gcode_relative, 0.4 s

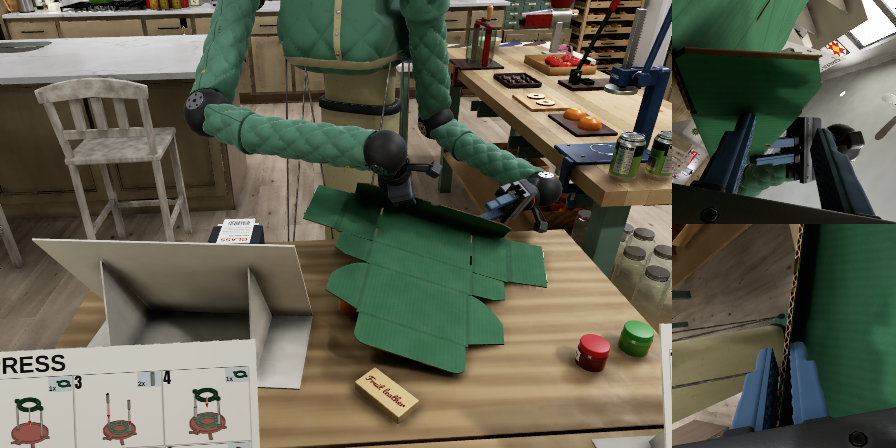R 450 350 924, -65 10 -75, 73 34 -59, 11. L 388 518 884, 83 -56 -2, 28 38 88, 43. Base. Camera 1483 616 1449, -80 -35 -49, -40 92 -2

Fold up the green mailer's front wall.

T1 G91 G1 X33.2 Y-45.5 Z55.4 A2.3 B-4.3 C11.6 S0.4
T2 G91 G1 X0.2 Y0.3 Z-0.3 A0.0 B0.0 C0.0 S43.8
